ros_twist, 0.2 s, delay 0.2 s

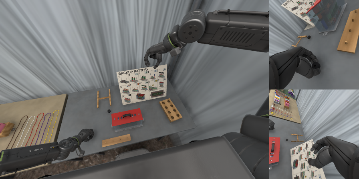R 464 -162 470, 0 1 -100, 71 71 0, 21, tips 13 23 104, 20 56 105, 5 57 105, -8 34 55, -18 33 50. L 315 265 28, 0 1 -100, -87 49 0, 18, tips 13 -24 104, 20 -53 105, 5 -55 105, -8 -34 52, -17 -33 47. Base. Camera 126 -14 752, 60 -12 -80, -19 -98 0

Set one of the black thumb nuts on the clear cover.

right_twist: {linear: {x: 0.000, y: 0.000, z: 0.000}, angular: {x: 0.00, y: 0.00, z: 0.00}}
right_gripper: {position: 0.021}
right_thumb: {thumb_x: 0.000, thumb_y: 0.000, thumb_z: 0.000}
right_index: {index_x: 0.000, index_y: 0.000, index_z: 0.000}
right_middle: {middle_x: 0.000, middle_y: 0.000, middle_z: 0.000}
right_ring: {ring_x: 0.000, ring_y: 0.000, ring_z: 0.000}
right_little: {little_x: 0.000, little_y: 0.000, little_z: 0.000}
left_twist: {linear: {x: 0.023, y: -0.150, z: 0.161}, angular: {x: 0.00, y: 0.00, z: 0.00}}
left_gripper: {position: 0.003}
left_thumb: {thumb_x: 0.000, thumb_y: 0.000, thumb_z: 0.000}
left_index: {index_x: 0.000, index_y: 0.000, index_z: 0.000}
left_middle: {middle_x: 0.000, middle_y: 0.000, middle_z: 0.000}
left_ring: {ring_x: 0.002, ring_y: 0.001, ring_z: -0.009}
left_little: {little_x: -0.001, little_y: -0.005, little_z: -0.009}
cmd_vel: {linear: {x: 0.000, y: 0.000}, angular: {z: 0.00}}
